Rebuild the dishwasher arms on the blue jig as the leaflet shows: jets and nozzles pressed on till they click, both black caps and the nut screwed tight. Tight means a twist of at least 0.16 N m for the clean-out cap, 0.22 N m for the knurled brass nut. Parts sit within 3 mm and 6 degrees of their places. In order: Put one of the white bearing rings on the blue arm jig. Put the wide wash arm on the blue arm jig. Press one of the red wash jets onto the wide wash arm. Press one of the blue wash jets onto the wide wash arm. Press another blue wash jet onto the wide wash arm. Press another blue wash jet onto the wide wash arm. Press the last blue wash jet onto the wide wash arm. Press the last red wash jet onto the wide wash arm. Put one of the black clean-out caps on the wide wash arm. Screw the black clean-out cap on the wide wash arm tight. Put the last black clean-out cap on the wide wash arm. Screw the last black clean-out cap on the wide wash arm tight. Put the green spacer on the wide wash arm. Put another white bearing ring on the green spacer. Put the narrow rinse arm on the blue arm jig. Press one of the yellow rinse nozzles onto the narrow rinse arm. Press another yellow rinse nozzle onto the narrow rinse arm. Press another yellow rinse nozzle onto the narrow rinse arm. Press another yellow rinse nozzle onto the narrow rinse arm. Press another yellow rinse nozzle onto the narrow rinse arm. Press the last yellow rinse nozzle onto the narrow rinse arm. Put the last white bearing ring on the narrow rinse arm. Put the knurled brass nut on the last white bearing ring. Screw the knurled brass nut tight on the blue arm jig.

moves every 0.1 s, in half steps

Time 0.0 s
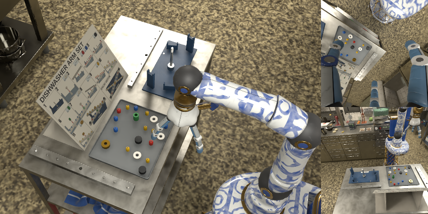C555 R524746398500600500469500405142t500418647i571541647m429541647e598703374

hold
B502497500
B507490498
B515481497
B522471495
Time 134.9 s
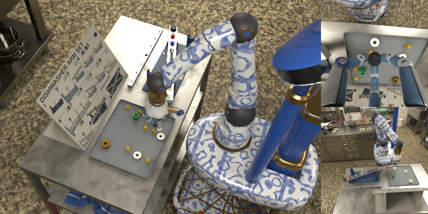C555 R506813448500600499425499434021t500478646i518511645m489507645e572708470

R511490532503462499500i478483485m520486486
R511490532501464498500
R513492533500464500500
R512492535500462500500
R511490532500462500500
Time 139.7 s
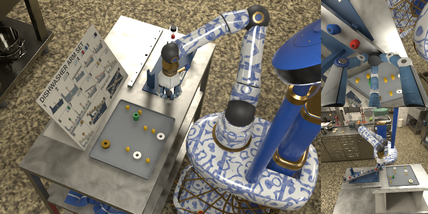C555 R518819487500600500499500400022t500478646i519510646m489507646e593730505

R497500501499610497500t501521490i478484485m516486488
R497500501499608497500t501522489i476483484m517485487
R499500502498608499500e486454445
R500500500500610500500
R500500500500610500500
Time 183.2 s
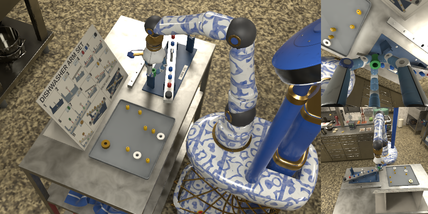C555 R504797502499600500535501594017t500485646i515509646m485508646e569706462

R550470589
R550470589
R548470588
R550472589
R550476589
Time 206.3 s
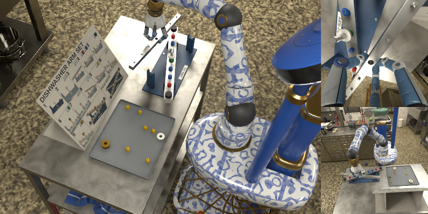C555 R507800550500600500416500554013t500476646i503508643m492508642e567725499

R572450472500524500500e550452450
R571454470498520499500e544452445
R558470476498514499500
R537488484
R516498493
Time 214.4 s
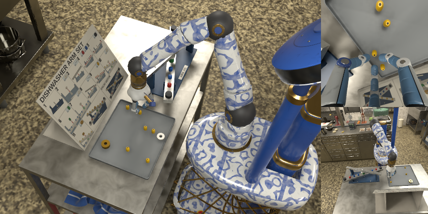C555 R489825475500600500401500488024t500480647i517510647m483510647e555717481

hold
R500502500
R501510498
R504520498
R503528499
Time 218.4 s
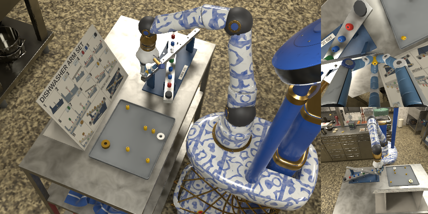C555 R497804505498600500401498488009t500488646i512506646m490506646e570713481

R500514500
R500514500
R500516500m518489488
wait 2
R500506500t500511494i485492491m514492492
R500502500t500504498i495497497m505497497
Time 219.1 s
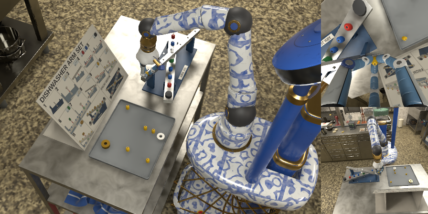C555 R497805505497600500401498488009t500488646i512506646m489506646e570713482

R500500500t500499500i501500500m499500500
R500496500t500499500i501500500m499500500
R499484497t500498500i501501500m499501500
R494472494t500498500i501501500m499501500
R485474482t500495500i504503500m496503500
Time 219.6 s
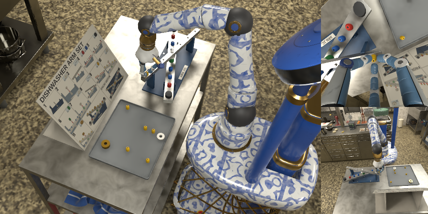C555 R496801504498600500401498488015t500485646i514507646m487507646e570713481

R472486469t500495500
R457504454m496502500e474508508
R448518442
R446534438
R447542441501500498500
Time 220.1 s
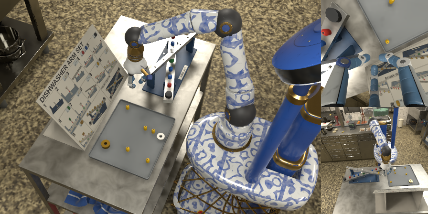C555 R484805490498600500401498488024t500480646i518510646m483510646e562715482

R453548449
R462552457500500500500
R476558470500500500500
R483560481
R490556489500500500500
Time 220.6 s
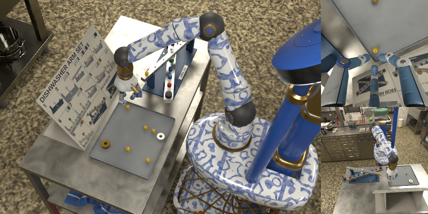C555 R476820482500600500401500488024t500480646i518510646m482510646e549721484

R498544496e484520516
R501524498
hold
R500500500
hold
hold
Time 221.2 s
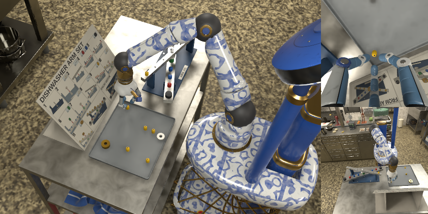C555 R475825482500600500401500488024t500480646i518510646m482510646e547724486

hold
R502510501
R503522499
R503528499
R501528498t500502500i498499500m502499500
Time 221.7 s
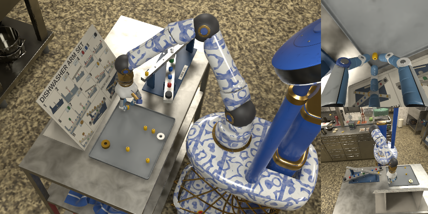C555 R476829482500600500401500488024t500480646i518510646m482510646e546725487

R500526500t500504500i496498500m504498500
R500520500
R500510500t500504500i496498500m504498500
Rt500504500i496498500m504498500
Rt500504500i496498500m504498500
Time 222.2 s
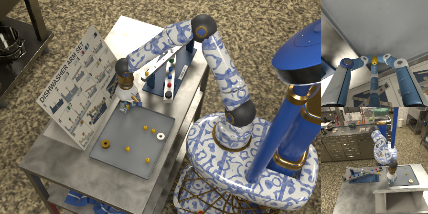C555 R476833482500600500401500488013t500486646i513508647m487507647e544727488

Rt500499500i500499500m504498500
Rt500503498i495497497m504497497
Rt500509495i487493492m512493492
R500496500t500512494i485492491m513493491
R500476500t500511495m512493493
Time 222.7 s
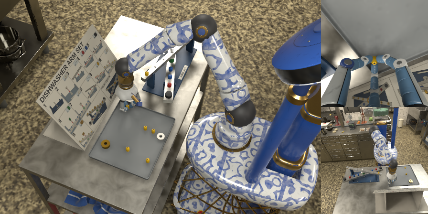C555 R476832482500600500401500488010t500487646i511506646m490506645e544727488

R500452500
R502430504
R506416506t500511495i486492492m513492493
R508412510t500512494i484490490m515491491
R513418514t500514493i482489489m517490489e534478490
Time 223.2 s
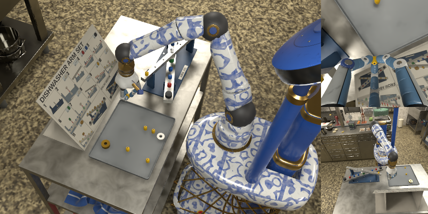C555 R477812483499600501401499488010t500487646i511507646m490506646e552720483

R517428522t500514492i481489488m517489488
R521436528i482489488
R527444532
R532454537
R537464547
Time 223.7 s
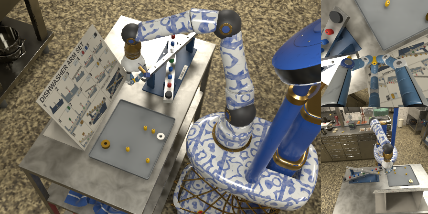C555 R484797491499600500401499488009t500487646i511506646m490506646e561714480

R544470556
R553478564
R562484573t500510495i488492493m511493493
R566492578e540496507
R564498577
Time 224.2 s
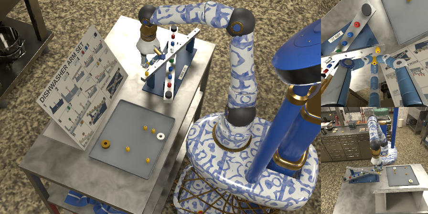C555 R499793509499600500401499488010t500487646i511507646m489506646e572711479

R549506559
R530512536
R513512514
hold
hold
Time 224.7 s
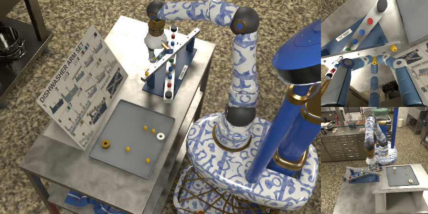C555 R505795516500600500401500488010t500487646i511507646m489506646e575712481

hold
R501508498498500499500
R501516494497500498500
R500524496497500498500
R499526497
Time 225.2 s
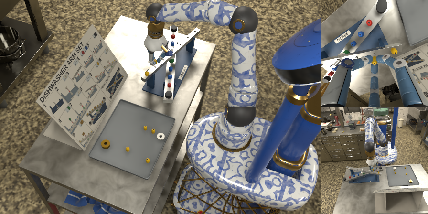C555 R505799515501600498401501488010t500487646i511507646m489506646e575713482

R501524498
R501520498
R500516500
R500514500
R500512500
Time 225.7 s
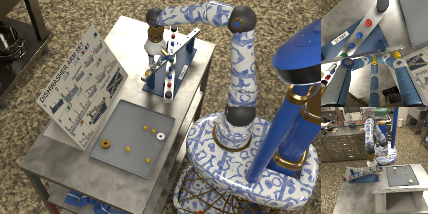C555 R505803515501600498401501488010t500487646i511506646m489506645e574714484

R500514500
R500516500t500512494i486490491m513491492
R500514500t500513493i484489490m515490491
R500512500t500515492i482488488m517489489
hold
hold
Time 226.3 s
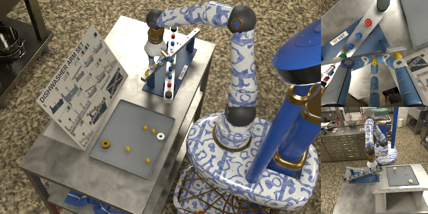C555 R505805515501600499401501488009t500487645i511506646m489506645e574714485

R500504500t500507496i491494495m509494495
R500502500t500499500i500500501m501500500
R500500500i501500500m499500500
R501496498t500499500i501501500m499501500
R502482497t500499500i501501500m498501500
R503466488t500498500i502501500m498501500
R505466468500498500500t500497499i503502499m497501499
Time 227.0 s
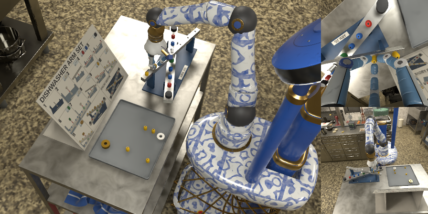C555 R506801514501600498401501488015t500484646i513508646m487508646e574713482

R508478447t500497500i503502500m497502500
R512494424500496500500t500497501i503502501m497502501e513474443
R513508406500494500500i502501501
R509518397500492500500m498501501
R501522396498492499500t500499500i501501500
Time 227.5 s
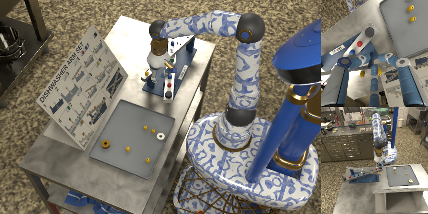C555 R508800496501600499401500484023t500480646i517510647m483509646e576706465

R490524399498492499500
R479524402499490502500
R468522405499490502500
R462524411499492502500
R461534424498494499500
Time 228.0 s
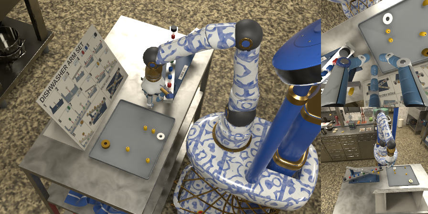C555 R502807468500600500403500476025t500480646i518510647m482510647e572705460

R466542436498494499500
R473552452499494502500
R482560467
R492558482499496502500e459524534
R497550494
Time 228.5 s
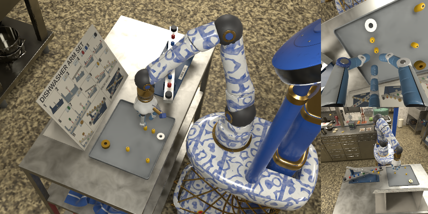C555 R495821457501600500404501471025t500480646i518511647m482510647e559711471

R501528498
R501510498
R500500500
hold
hold
hold
